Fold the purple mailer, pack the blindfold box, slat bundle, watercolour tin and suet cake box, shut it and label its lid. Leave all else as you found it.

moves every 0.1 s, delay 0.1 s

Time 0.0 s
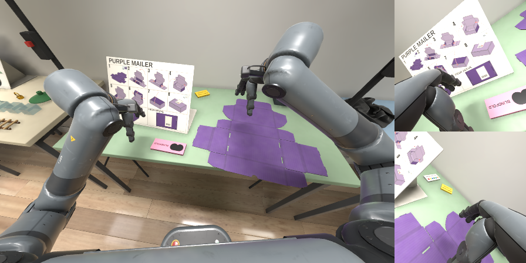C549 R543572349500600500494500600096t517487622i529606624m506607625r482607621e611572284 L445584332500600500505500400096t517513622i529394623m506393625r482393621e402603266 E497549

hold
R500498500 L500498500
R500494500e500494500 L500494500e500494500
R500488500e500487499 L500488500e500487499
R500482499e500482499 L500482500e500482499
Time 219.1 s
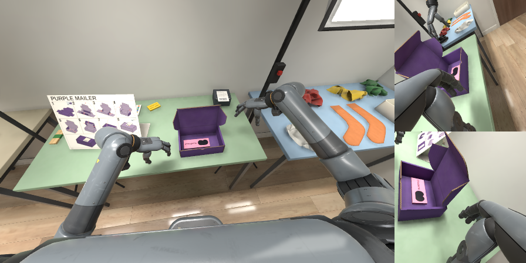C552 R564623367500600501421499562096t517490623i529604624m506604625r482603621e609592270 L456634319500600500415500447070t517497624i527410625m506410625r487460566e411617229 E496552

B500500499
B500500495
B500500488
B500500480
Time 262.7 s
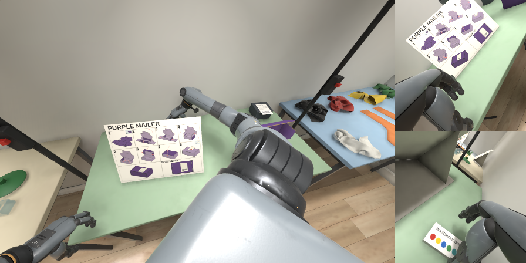C548 R469650401497600499402496480096t517490623i529603624m506605625r487540567e546592338 L407636259500600500481500402048t517485624i526421624m506421625r487460566e440618163 E449548

R498506500t500515503i499489501m500490500r500500498
R498507500t500506501i500496500m500496500r500501500
R499507500500501500500i500498499m500496500r500500501
R499507500t500501500i500502500m500499500r500500501
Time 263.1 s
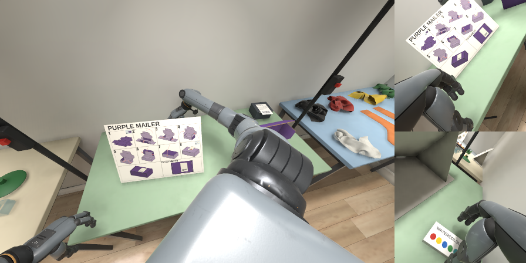C548 R468653401497600499402496481082t517499625i528596625m506599625r487541566e544593338 L407636259500600500481500402048t517486624i526421624m506421625r487460566e440618163 E449548

R499507500t500515501i500494501m500492500r500500498
R498507500t500501499i500496500m500496500r500500499
R499512500t500499499i500498499m500497500r500500501
R499516500i500504499m500499500r500500501
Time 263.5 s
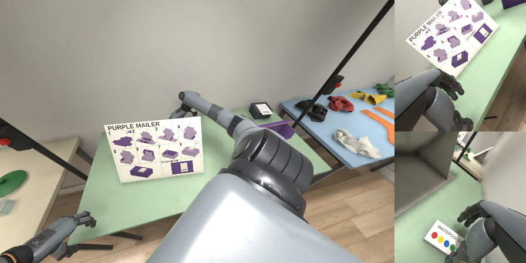C548 R468657401497600499402496482073t517503624i528592625m506593625r487540566e542594337 L407636259500600500481500402048t517485624i526421624m506421625r487460566e440618163 E449548

R500511500t500505500i500499500m500495500r500500499
Rt500499500i500499500m500500499r500499500
Rm500501500r500500501
R500500500r500500501
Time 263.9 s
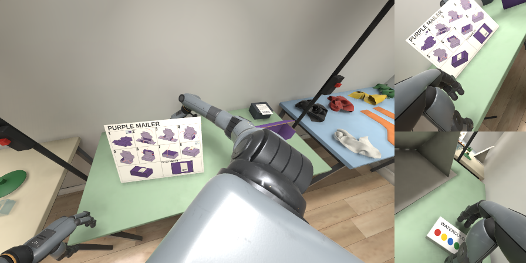C548 R468660401496600499402496482072t517504624i528592625m506591624r487540566e541595337 L407636259500600500481500402048t517486624i526421624m506421625r487460566e440618163 E449548

Re501497502
hold
hold
hold
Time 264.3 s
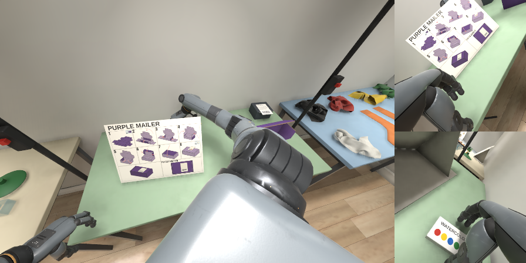C548 R468660401496600499402496482075t517501624i528593625m506593625r487540567e541594337 L407636259500600500481500402048t517486624i526421624m506421625r487460566e440618163 E449548

R500502499
R500504500
R500506500
R500505500
R501506500
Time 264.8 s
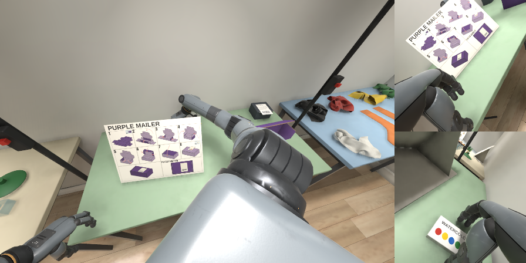C548 R468662401496600499402496482075t517501624i528593625m506593625r487540567e540594337 L407636259500600500481500402048t517486624i526421624m506421625r487460566e440618163 E449548

R500505500
R500505500
R500505500
R500500500
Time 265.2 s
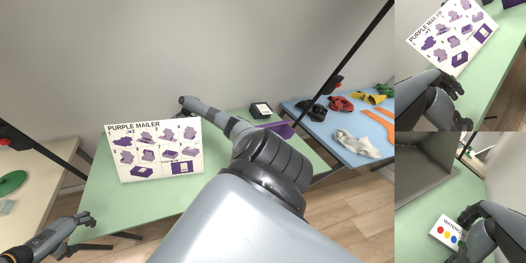C548 R468663401496600499402496482076t517500624i528593625m506593625r487540567e539595337 L407636259500600500481500402048t517485624i526421624m506421625r487460566e440618163 E449548

hold
hold
hold
hold
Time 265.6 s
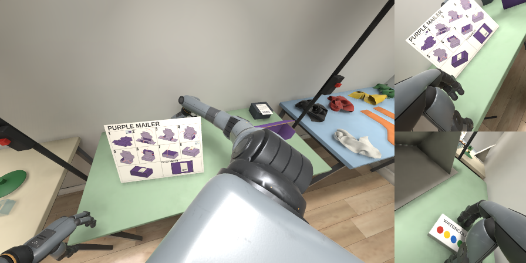C548 R468663401497600499402497482076t517500624i528593625m506593625r487540567e539595337 L407636259500600500481500402048t517485624i526421624m506421625r487460566e440618163 E449548

hold
R501500500t500502500i500497500m500496500
Rt500508500i499491500m500491500
Rt500510500i499489500m500488500
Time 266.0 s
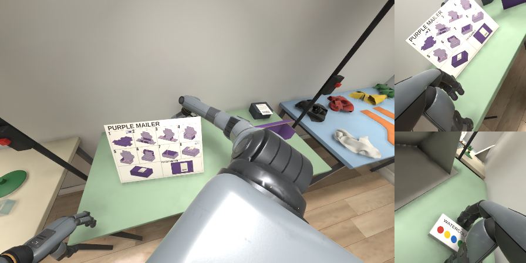C548 R468663401497600499402497482073t517501624i528591625m506591625r487540567e540595337 L407636259500600500481500402048t517486624i526421624m506421625r487460566e440618163 E449548

Rt500510500i499489500m500488500
Rt500510500i499489500m500488500
Rt500509500i500495500m500495500
Rt500510500i499495500m500495500
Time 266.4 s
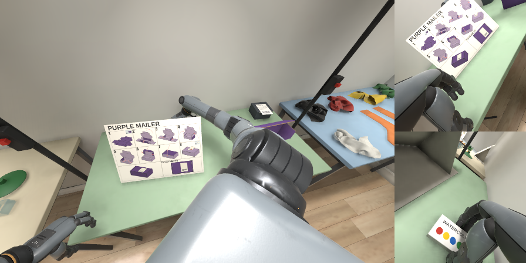C548 R468663401497600499402497482050t516511624i526577625m506577625r487540567e540595337 L407636259500600500481500402048t517486624i526421624m506421625r487460566e440618163 E449548

Rt501503500i500498500m500498499
Rt501510499i500494499m500493498r500500497
Rt502518497i499490498m500490497
Rr500500497
Rt502522497i499489498m500489497r500500497
Ri499489498m500489497r500500497
Rr500500497
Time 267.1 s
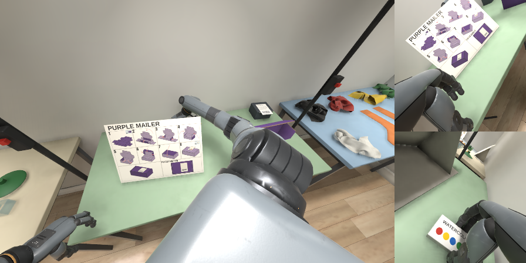C548 R468663401497600499402497482047t517512624i526575625m506575624r487540563e540595337 L407636259500600500481500402048t517486624i526421624m506421625r487460566e440618163 E449548

Rr500500497
R500495500
R500479500r500501497
R503463500500501500500
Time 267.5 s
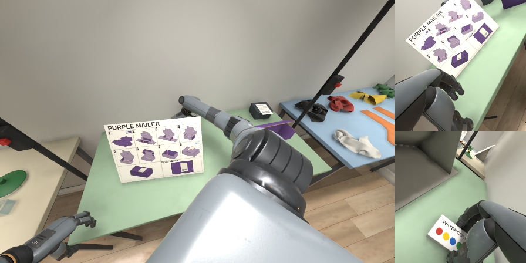C548 R468663401497600499402497482046t517512624i526575625m506575624r487540560e540595337 L407636259500600500481500402048t517485624i526421624m506421625r487460566e440618163 E449548

R512456500
R522454501500501500500t501522497r500501499
R531450501500502501500
R538449499499503501500
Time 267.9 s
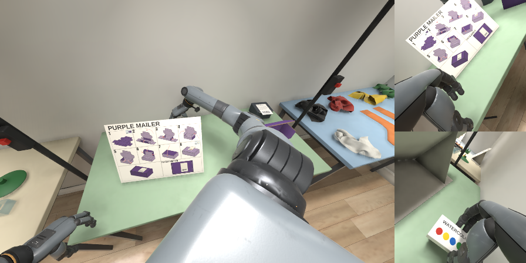C548 R473645401497600500401497483046t516512624i526575625m506575624r487541557e550590338 L407636259500600500481500402048t517486624i526421624m506421625r487460566e440618163 E449548

R541452493499506500500
R542455486499510500500
R544456480499514500500
R546457475499516500500
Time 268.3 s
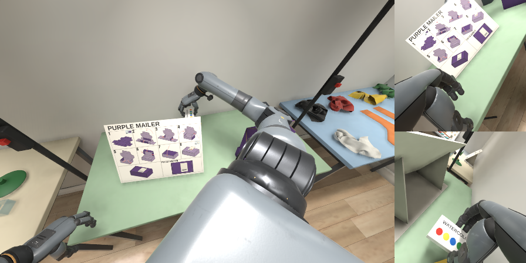C548 R490624398496600500400496493046t516512624i526575625m506575624r487542557e570581332 L407636259500600500481500402048t517486624i526421624m506421625r487460566e440618163 E449548

R546458473499517500500
R546460473499516500500
R546463474499515500500
R548468473499514499500
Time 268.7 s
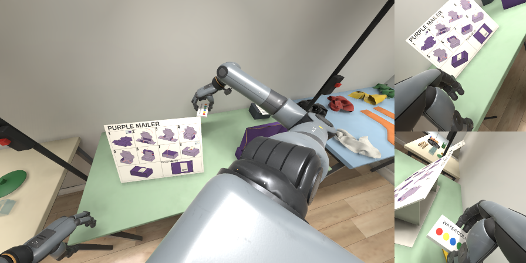C548 R512604385496600501402496519046t516512624i526575625m506575624r487542557e592577312 L407636259500600500481500402048t517485624i526421624m506421625r487460566e440618163 E449548

R551476468499510499500
R553483464499506500500
R555487462499505500500
R555487462499505500500t503521497r500501499e509507448
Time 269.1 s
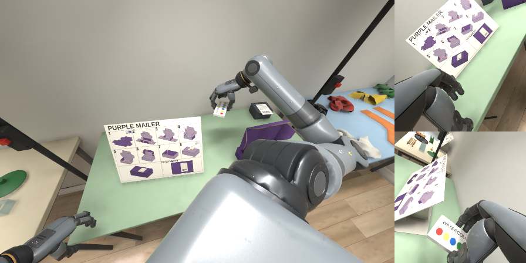C548 R534595371496600502406496533046t516512624i526575625m506575624r487542557e598583290 L407636259500600500481500402048t517486624i526421624m506421625r487460566e440618163 E449548

R555487462498505500500
R556488461498505500500
R556488461499505500500
R555489462499505500500
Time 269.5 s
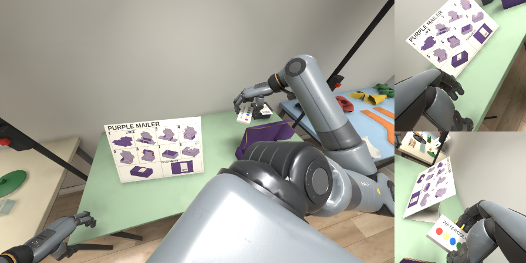C548 R554590356496600502408496539046t517512624i526575625m506575624r486543556e599584274 L407636259500600500481500402048t517486624i526421624m506421625r487460566e440618163 E449548

R551492464499504499500
R545500467499505500500
R539514471499510500500
R535527474499514500500
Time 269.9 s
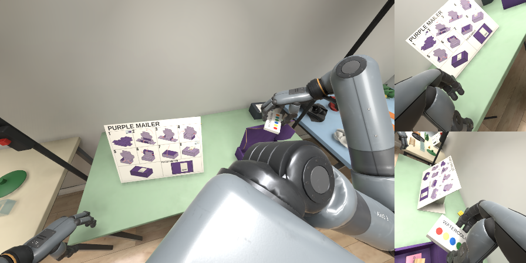C548 R575587341497600502411496545046t517512624i526575625m506575624r486543556e596586257 L407636259500600500481500402048t517486624i526421624m506421625r487460566e440618163 E449548

R532536476499515500500
R526540480499516500500
R514543491499517500500
R504546503500518499500
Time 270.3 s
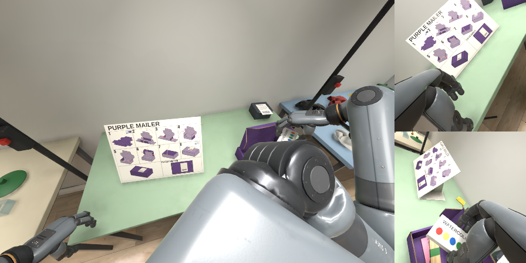C548 R590604330497600502425496567046t517512624i526575625m506575624r486543556e583594240 L407636259500600500481500402048t517485624i526421624m506421625r487460566e440618163 E449548

R496553513500520499500e471520488
R491560518500523499500e477509485
R489563520500524499500e486498483
R491561519500522499500e496492487
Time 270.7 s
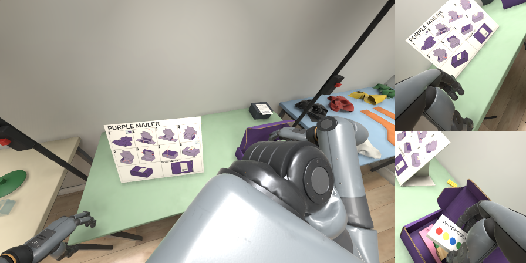C548 R589624335497600502446497584046t517512624i526575625m506575624r486543556e575599235 L407636259500600500481500402048t517486624i526421624m506421625r487460566e440618163 E449548

R492555518501513499500e506491497
R494548515501505499500e507498505
R497538509e502504506
R499527503e501502503
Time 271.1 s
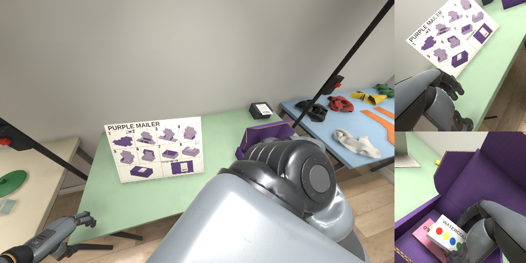C548 R585648343499600502465497594046t517512624i526575625m506575624r486543556e575597234 L407636259500600500481500402048t517486624i526421624m506421625r487460566e440618163 E449548

R499513500t501522497m500490498e501499500
Re501499500
R500500500
hold
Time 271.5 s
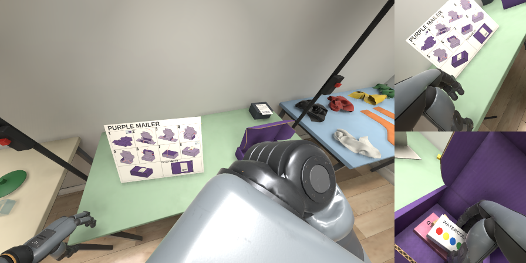C548 R585655343499600503465497594046t516512624i526575625m506575625r486543556e576597235 L407636259500600500481500402048t517485624i526421624m506421625r487460566e440618163 E449548

hold
hold
R500501500
R500503500
R500504500
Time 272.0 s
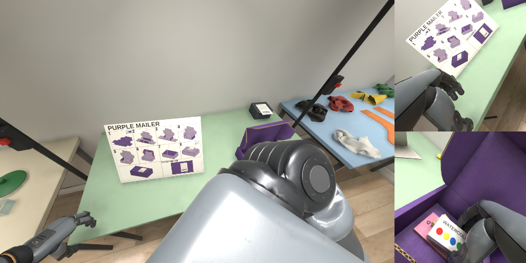C548 R585656343499600503465497594046t516512624i526575625m506575625r486543556e576597235 L407636259500600500481500402048t517486624i527421624m506421625r487460566e440618163 E449548

R500504500
R500504500
R500504500
R500499500
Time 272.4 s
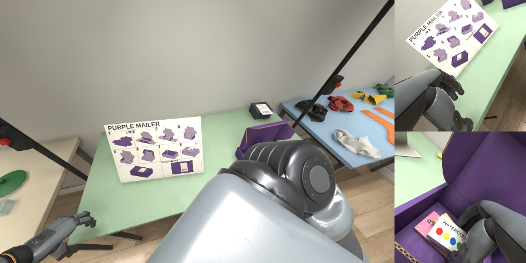C548 R585657344499600503465497594046t516512624i526575625m506575625r486543556e576598235 L407636259500600500481500402048t517485624i526421624m506421625r487460566e440618163 E449548

R500499500
hold
hold
hold
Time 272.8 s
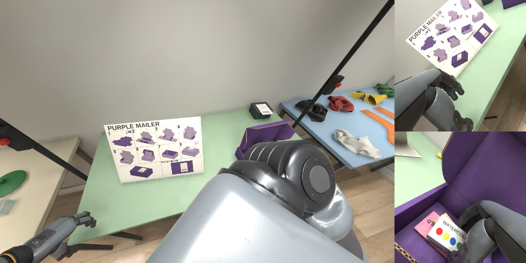C548 R585657344499600503465497594046t516512624i526575625m506575625r486543556e576598235 L407636259500600500481500402048t517485624i526421624m506421625r487460566e440618163 E449548

hold
Rt501514498i500493499m500493498
Rt500503500i500498500m500498500
R500500500t500499500i500501500m500501500
Rt500499500i500502500m500502500
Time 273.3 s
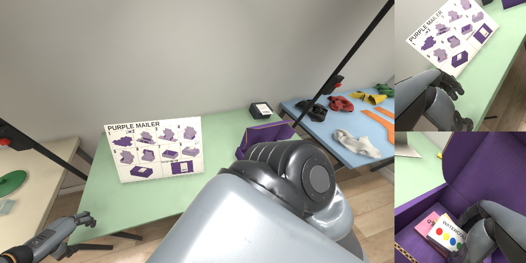C548 R585657344499600503465497594048t516511624i526575625m506575625r486543556e576598235 L407636259500600500481500402048t517486624i526421624m506421625r487460566e440618163 E449548

Rt500499500i500502500m500502500
Rt500498500i500503500m500503500
Rt500494500i501508500m500509500r500499503
Rt501494500i501509500m500510500r500499505
Rt501497500r500499505
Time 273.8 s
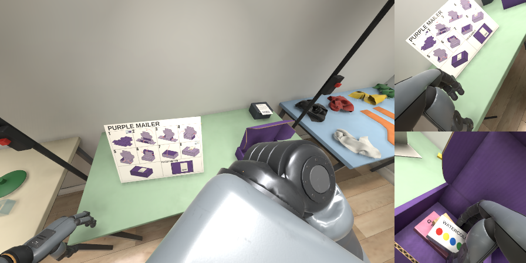C548 R585657344499600503465497594059t516506624i527582625m506582625r487542557e576598235 L407636259500600500481500402048t517485624i527421624m506421625r487460566e440618163 E449548

Rt501501500r500499505
Rr500499505
Rr500499505
Rt500501500
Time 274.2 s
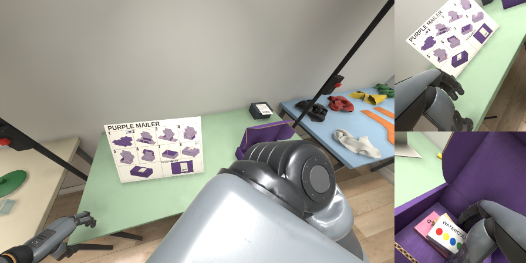C548 R585657344499600503465497594065t517506624i527586625m506587625r487541565e576598235 L407636259500600500481500402048t517486624i526421624m506421625r487460566e440618163 E449548

hold
hold
R501482496
R501465493500499500500i500501500
R498463490500493500500e506485491
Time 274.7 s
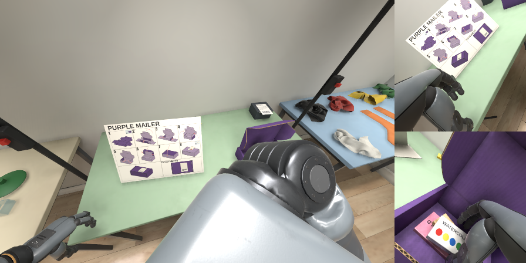C548 R585654343499600503465497594064t517506624i527586625m506587625r487541566e576597234 L407636259500600500481500402048t517485624i526421624m506421625r487460566e440618163 E449548

R494469488500485501500e502495497
R493478488500474501500e502504506
R492486489500466500500t500499500i500501500m500501500e510502513
R490489490500463500500e513503519
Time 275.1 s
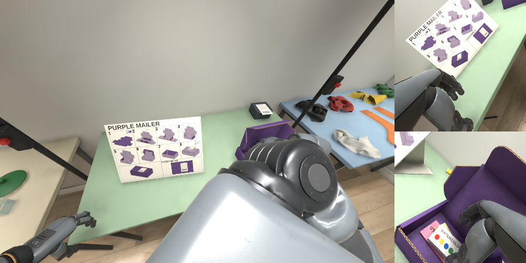C548 R584641338498600503445497584065t517506624i527587625m506587625r487541566e578594233 L407636259500600500481500402048t517486624i526421624m506421625r487460566e440618163 E449548

R489490489499462501500i500501500e516500520
R488490488499461501500e520494520
R488490488499461501500t500499500i500501500m500501500
R488491489499462501500
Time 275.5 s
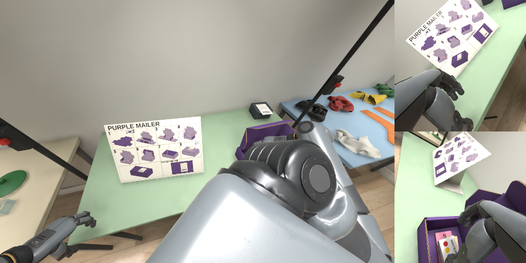C548 R579636333497600502409497541066t517505624i527588625m506588625r487541566e584593240 L407636259500600500481500402048t517486624i527421624m506421625r487460566e440618163 E449548

R487490492499464500500t500499500i500501500m500502500
R483486494500471500500t500499500i500501500
R477481497500480501500t500499500i500501500
R467472504499493501500t500499500
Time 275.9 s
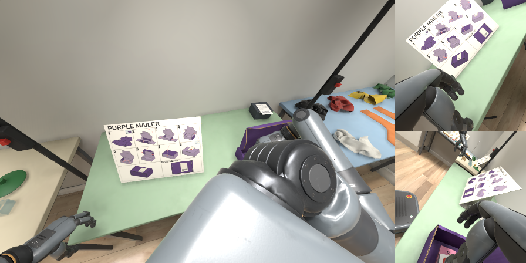C548 R571630329497600500401497488068t517504624i527589625m506590625r487541566e592588249 L407636259500600500481500402048t517485624i526421624m506421625r487460566e440618163 E449548

R458464512499504500500t500499500i500501500
R454460516500508500500t500499500
R453461517500509501500t500498500i500501500m500501500
R457471521500508501500i500501500
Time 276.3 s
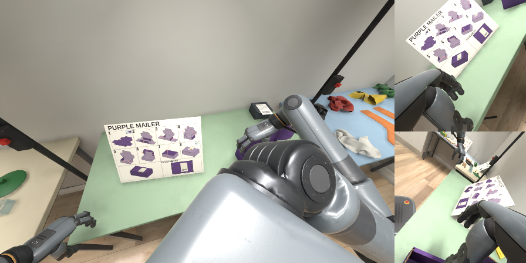C548 R556617333497600500401497490070t517504624i528590625m506590625r487541566e595588255 L407636259500600500481500402048t517485624i526421624m506421625r487460566e440618163 E449548

R460483526500506501500i500501500m500502500
R461496535500505501500i500501500
R462506543500504500500t500499500i500501500
R465516548501504500500
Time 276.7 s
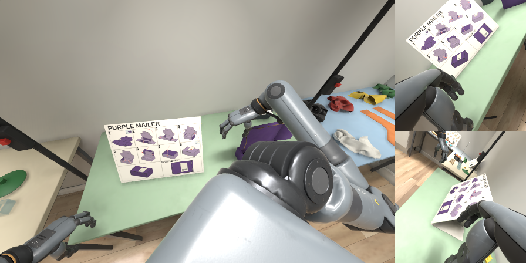C548 R538608344497600499400497500072t516502624i528591625m506592625r487541566e597589272 L407636259500600500481500402048t517486624i526421624m506421625r487460566e440618163 E449548

R470524550501505501500t500499500i500501500
R473530551501505501500
R474533553501504500500t500499500i500501500m500501500
R474534555502504500500i500501500
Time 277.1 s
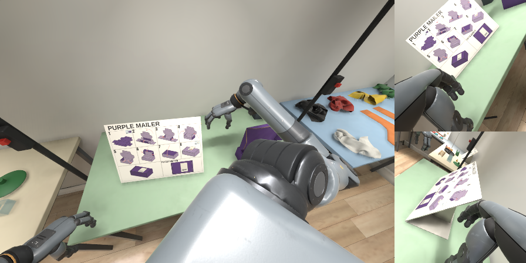C548 R523619368496600499400496507074t516501624i528592625m506592625r487541566e591591298 L407636259500600500481500402048t517486624i526421624m506421625r487460566e440618163 E449548

R474535556502505500500t500499500i500501500m500502500
R475535555502505500500i500501500
R475533553502506500500t500499500i500501500
R476530547501513499500i500501500
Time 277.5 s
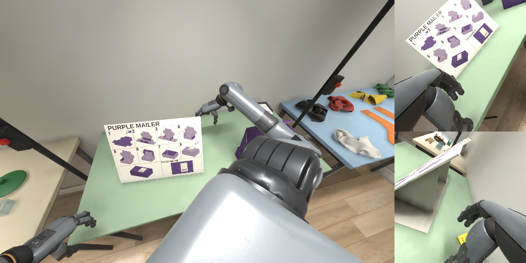C548 R513631389496600499401496512076t516500624i528593625m506594625r487541566e582593312 L407636259500600500481500402048t517485624i526421624m506421625r487460566e440618163 E449548

R478527540501521499500t501499500i500501500
R480524532502529500500
R482521527502535500500t500499500i500501500m500501500
R484517523502534500500t500499500
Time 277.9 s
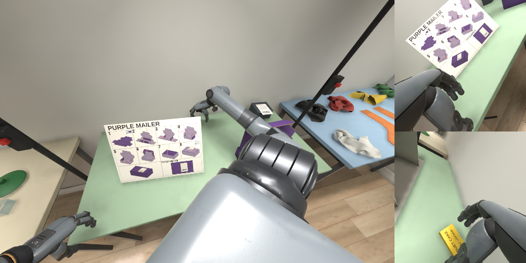C548 R503643407497600500409497540078t517499624i528594625m506594625r487541566e570597321 L407636259500600500481500402048t517486624i526421624m506421625r487460566e440618163 E449548

R486515518502528500500
R491510510502517499500
R497505503501506499500
hold
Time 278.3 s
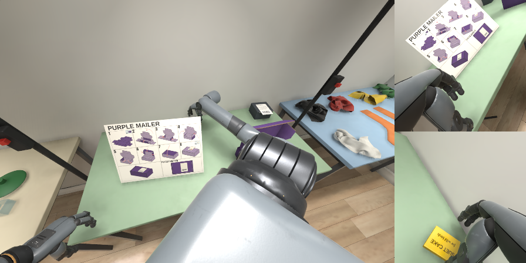C548 R497648414497600502432497573079t517499624i528594625m506595625r487541566e563602321 L407636259500600500481500402048t517485624i526421624m506421625r487460566e440618163 E449548

hold
hold
hold
R497513500500498500500
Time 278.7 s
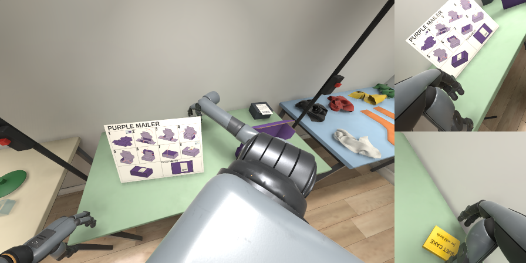C548 R497648415498600502432497573079t517499624i528594625m506595625r487541566e562603321 L407636259500600500481500402048t517486624i527421624m506421625r487460566e440618163 E449548

R495525500500497500500
R497527500500497500500
R499521500
R500512499
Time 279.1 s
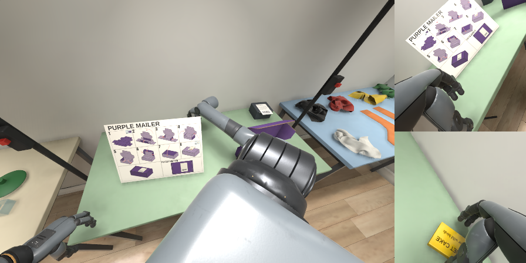C548 R496659415498600502429497571079t517498624i528594625m506595625r487541566e560605321 L407636259500600500481500402048t517485624i526421624m506421625r487460566e440618163 E449548

R500504499
R500500500
hold
hold
hold
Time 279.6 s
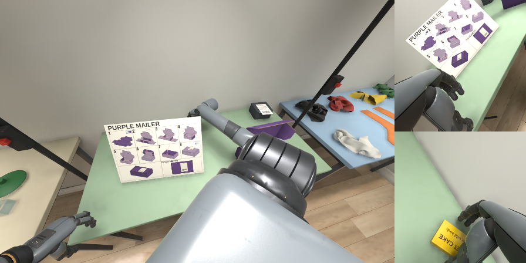C548 R496660415498600502429497571079t517498624i528594625m506595625r487541566e559605321 L407636259500600500481500402048t517485624i526421624m506421625r487460566e440618163 E449548

R500501500
R500503500
R500505500
R500505500
R500505500
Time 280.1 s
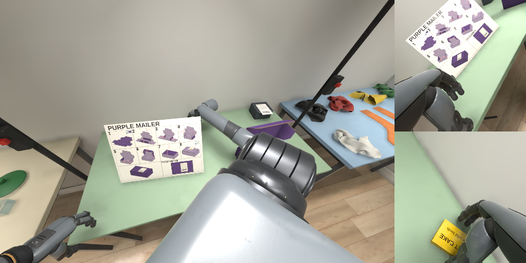C548 R496661415498600502429497571079t517498624i528594625m506595625r487541566e559605321 L407636259500600500481500402048t517486624i526421624m506421625r487460566e440618163 E449548

R500506500
R500506500
R500505499
R500505499
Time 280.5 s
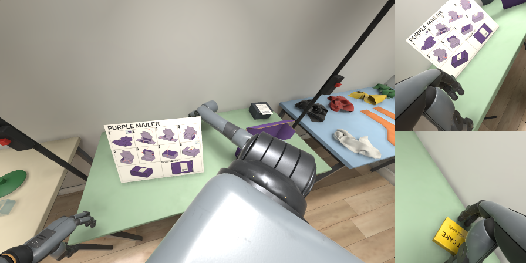C548 R495663415497600502429497571080t517498624i528594625m506595625r487541566e558606321 L407636259500600500481500402048t517486624i527421624m506421625r487460566e440618163 E449548

R500500500
hold
hold
hold
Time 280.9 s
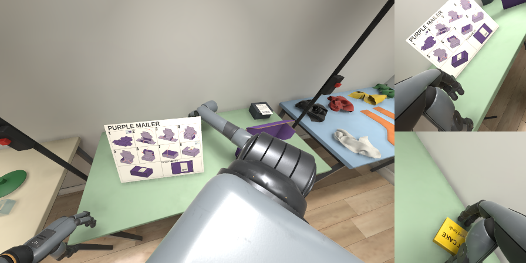C548 R495663415498600502429497571080t517498624i528594625m506595625r487541566e558606321 L407636259500600500481500402048t517485624i526421624m506421625r487460566e440618163 E449548

hold
hold
R501500499t500503500i500498500m500497500
Rt500509500i499492500m500492500
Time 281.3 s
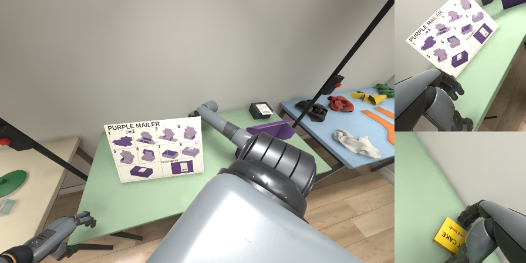C548 R496663415498600502429497571079t517499624i528594625m506594625r487541566e558606321 L407636259500600500481500402048t517486624i526421624m506421625r487460566e440618163 E449548

Rt500512500i499489500m500489500
Rt500512500i499489500m500488500
Rt500512500i499489500m500488500
Rt500511500i499495500m500495500
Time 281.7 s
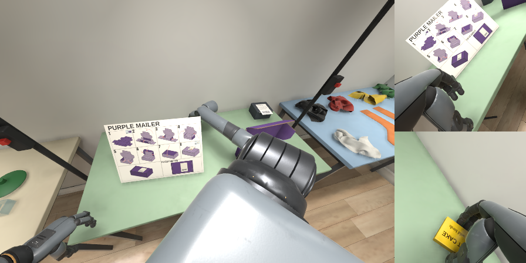C548 R496663415498600502429497571057t517509624i527583625m506582625r487541566e558606321 L407636259500600500481500402048t517485624i526421624m506421625r487460566e440618163 E449548

Rt500499500i500495500
Rt500504500i500498500m500497499
Rt501512499i500494499m500493498r500500497
Rt501521498i499492499m500490498
Rm500491498r500500497
